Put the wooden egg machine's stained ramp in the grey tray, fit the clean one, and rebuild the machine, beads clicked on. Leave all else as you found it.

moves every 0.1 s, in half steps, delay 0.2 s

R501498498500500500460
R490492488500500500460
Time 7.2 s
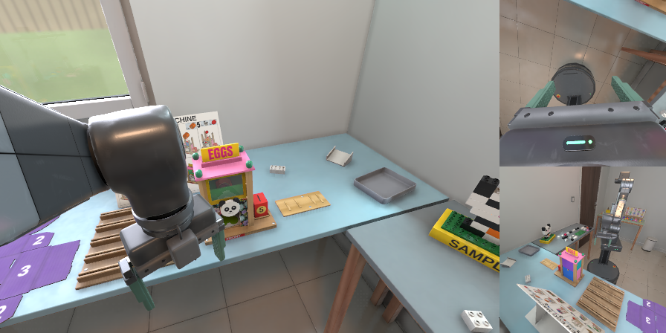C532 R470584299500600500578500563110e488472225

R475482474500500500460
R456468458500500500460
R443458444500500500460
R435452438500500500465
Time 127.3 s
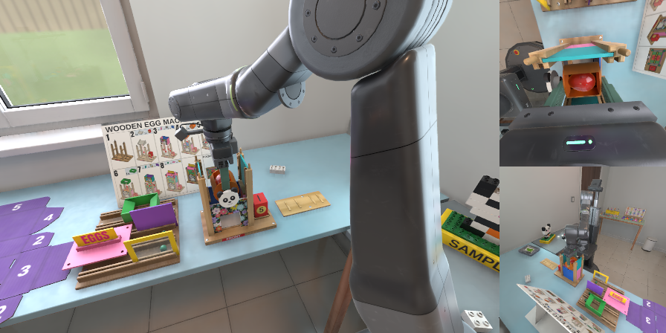C532 R476596376500600500472500596065e522498306

hold
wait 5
R504498500
hold
hold
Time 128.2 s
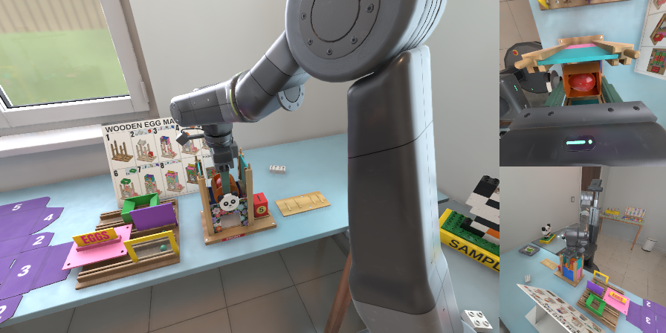C532 R476596376500600500472500596065e522498306

hold
R500508498
R500518498
R500524498
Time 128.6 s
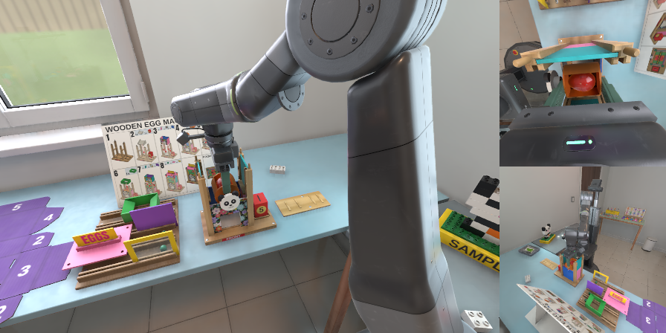C532 R476597376500600500472500596065e522498306

R502520498
R502510498
hold
R502498498
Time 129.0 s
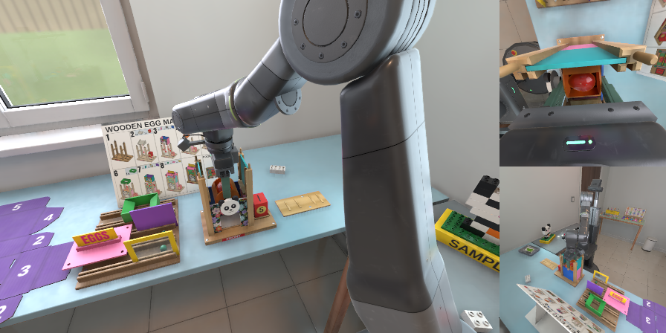C532 R476601376500600500472500596065e521499307

hold
hold
R502498498500500500515
hold
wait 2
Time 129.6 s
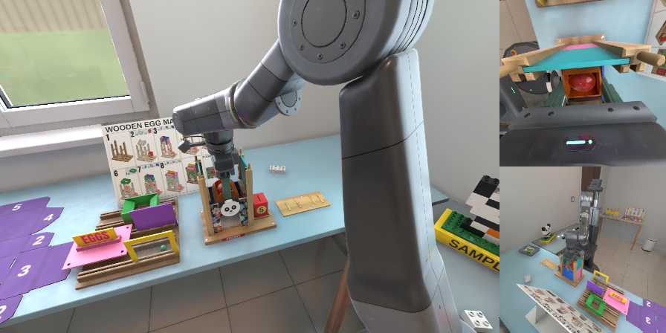C532 R476601376500600500472500596065e521499307

hold
hold
hold
hold
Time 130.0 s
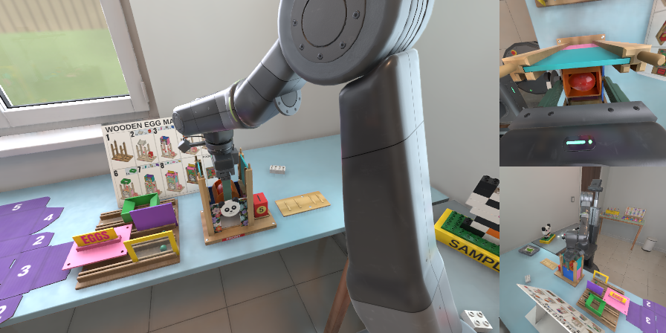C532 R476601376500600500472500596080e521499307

hold
R500494500
R500474500
R502448498
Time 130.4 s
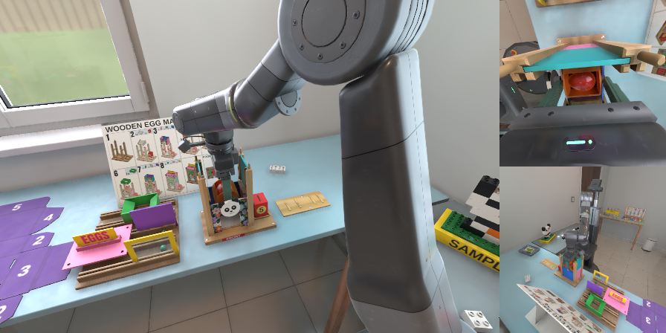C532 R476601376500600500472500596080e521499307

R502420498
R502402498
R500396498
R494402498
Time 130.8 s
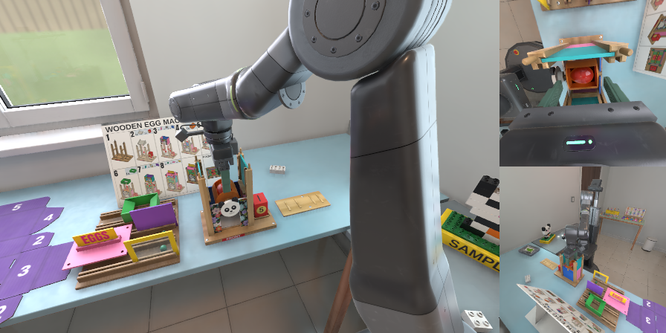C532 R476585376500600500472500596080e525496303

R468426493
R443454489500500500460
R417488487500500500460
R405514486500500500460
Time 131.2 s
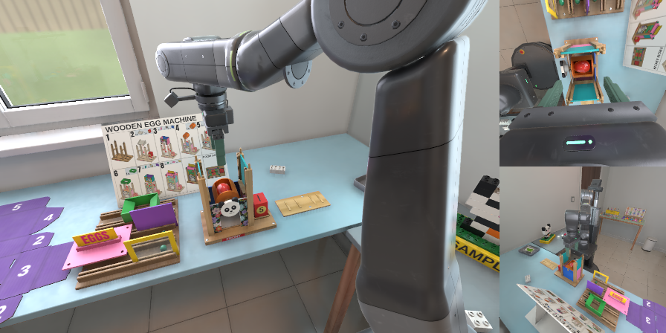C532 R471570375500600500472500596080e524496301

R405538484500500500460
R411552485500500500475
R421566488
R427574488
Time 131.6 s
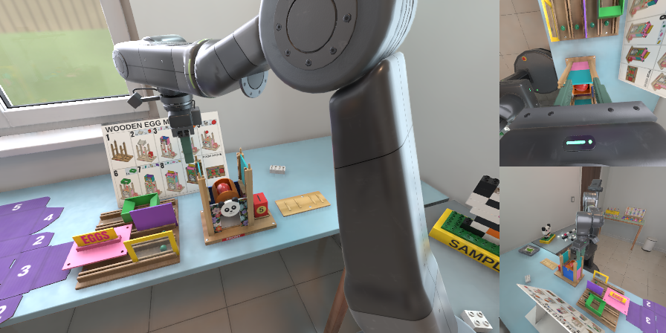C532 R452574372500600500472500596040e511502305

R431578488
R433576489
R437572489
R444564492
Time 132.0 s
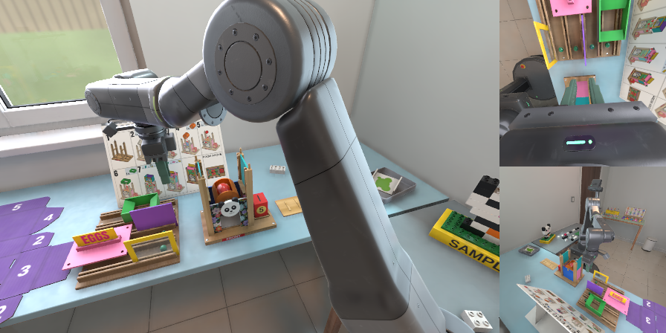C532 R433593370501600500472500596023e498510309

R458548493
R476532496
R490514497
R496504498
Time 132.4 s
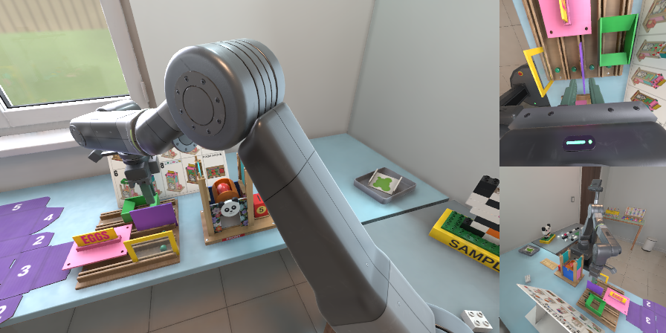C532 R424604369501600500472500596023e490517311

hold
hold
hold
R504516498
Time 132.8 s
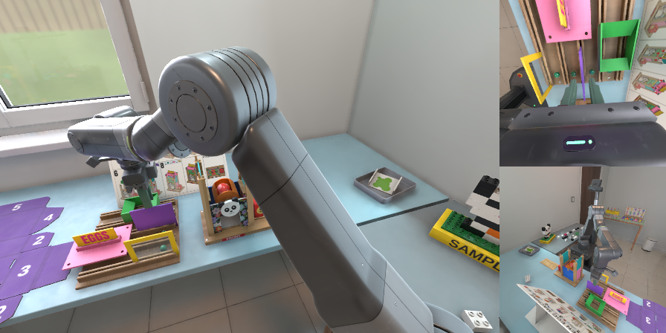C532 R423605368500600500472500596023e489517311

R504534498
R502538500
R502528500
R502514498
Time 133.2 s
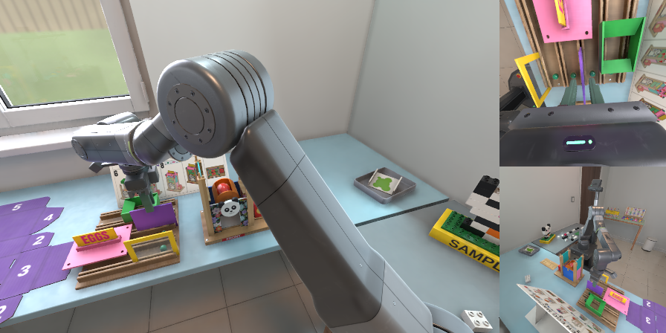C532 R423612369500600500472500596023e488519312

hold
hold
R502498498500500500477
hold
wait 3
